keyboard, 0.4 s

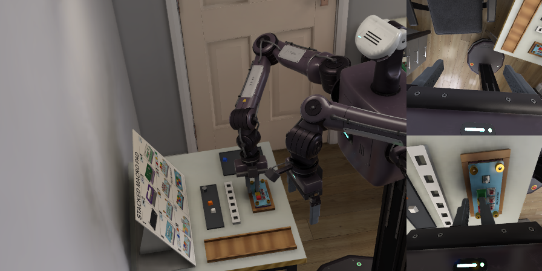R 41 1480 1430, 3 99 -17, 99 -1 11, 18. L 152 1090 991, 0 100 0, -33 0 94, 110. Base. Camera 1532, -6 65 76, 100 9 0

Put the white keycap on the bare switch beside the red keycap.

R> a66 r22 s27 e1 z6 L> d1 r1
